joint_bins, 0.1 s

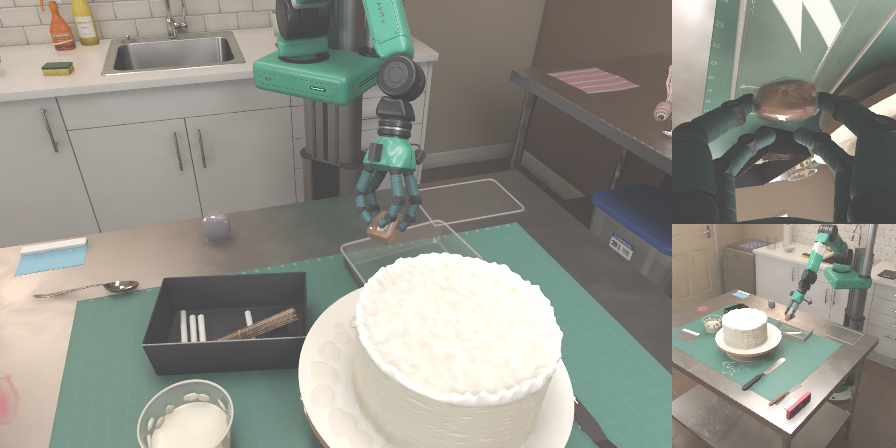R joints -51 51 90 -49 23 23, 519 449 118, 46 11 -88, 26 93 25, 49, tips 18 -31 146, 18 34 146, -18 17 144, -18 -17 144. Torso joints 936. Camera 1219 745 638, -72 -40 -57, -49 87 0

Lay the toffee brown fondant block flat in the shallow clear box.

122 131 121 128 135 119 69 128 128 128 128 128 128 128 128 128 128 128 128 128
